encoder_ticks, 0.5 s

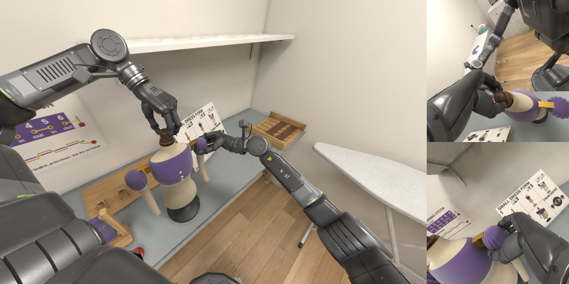R joints 60 -1 -61 73 -87 41 -143, 433 264 320, -56 76 -34, 81 59 -2, 49, tips 15 14 124, 21 79 126, 4 78 125, -12 73 122, -28 74 109. L joints -28 104 51 107 139 -86 -52, 321 316 445, 0 1 -100, -9 100 1, 24, tips 16 -26 124, 24 -66 126, 6 -66 125, -10 -41 58, -21 -40 52. Torso joints 387. Base. Camera 69 40 690, 70 33 -63, 42 -91 0
2725,2038,1356,2875,1052,2519,417,49,15,14,124,21,79,126,4,78,125,-12,73,122,-28,74,109,1735,3230,2627,3263,3625,1075,1452,24,16,-26,124,24,-66,126,6,-66,125,-10,-41,58,-21,-40,52,387,0,0,2048

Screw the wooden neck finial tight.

2726,2038,1356,2876,1052,2518,418,34,16,31,121,21,69,124,4,73,124,-12,71,121,-28,74,109,1579,3426,2671,3121,3748,817,869,10,17,-42,120,23,-58,123,6,-59,123,-10,-42,56,-21,-41,51,387,0,0,2048
